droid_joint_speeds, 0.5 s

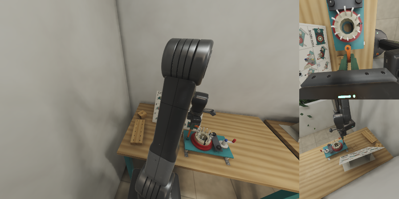R joints 24 25 101 -1 54 73, 402 -226 1020, 0 -2 -100, -99 10 0, 9. Torso joints 502. Base. Camera -81 8 1562, 82 8 -57, 10 -100 0

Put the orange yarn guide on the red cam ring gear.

[0.00, 0.08, 0.04, 0.00, -0.12, 0.01, 1.00, 0.000, 0.000, 0.000, 0.000]
